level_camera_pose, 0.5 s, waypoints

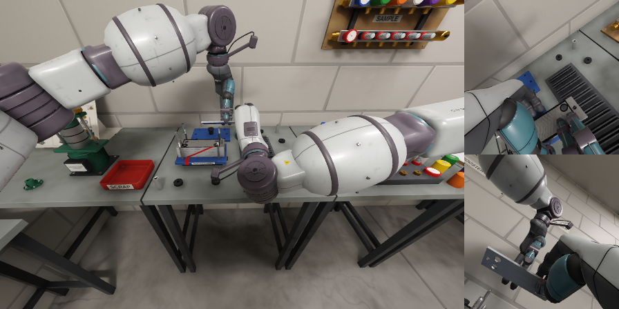R 32 227 480, -2 38 92, -1 -92 38, 0, tips 21 47 153, 29 66 155, 6 67 155. L -19 229 509, 1 86 -52, 0 -52 -86, 74, tips 21 -11 153, 30 -105 155, 6 -105 155. Base. Head -1 37. Camera 1229, 0 61 79, 100 0 0
R508557370498538592499408538000t500500500i500500500m500500500 L495557377501586448500448414074t500500500i500500500m500500500 B500500500 E500500

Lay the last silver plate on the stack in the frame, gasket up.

R508557370498539592499408539000t502514495i500491497m501496498 L495559377502586449499449414041t501477498i499518499m500514499
